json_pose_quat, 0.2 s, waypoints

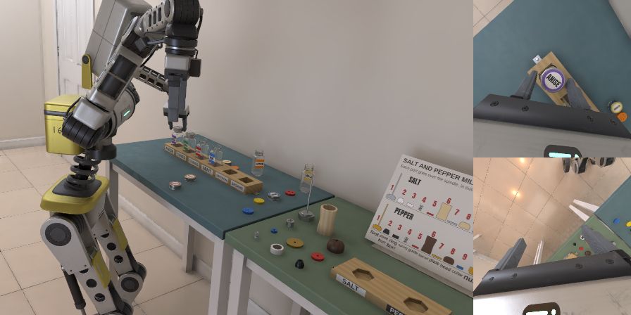R 331 -441 441, 0 0 -100, 0 100 0, 110. L 214 590 124, 8 35 -93, 98 -21 0, 57. Base. Camera 440 -1345 644, 3 95 -32, 100 0 10
{"right": {"position": [0.331, -0.441, 0.441], "rotation": [0.000, 0.000, 1.000, 0.000], "gripper": 0.110}, "left": {"position": [0.214, 0.590, 0.124], "rotation": [0.115, -0.764, -0.618, -0.144], "gripper": 0.057}, "base": [0.000, 0.000, 0.000]}

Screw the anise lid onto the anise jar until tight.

{"right": {"position": [0.331, -0.440, 0.441]}, "left": {"position": [0.215, 0.591, 0.123], "rotation": [0.100, -0.694, -0.706, -0.103]}}
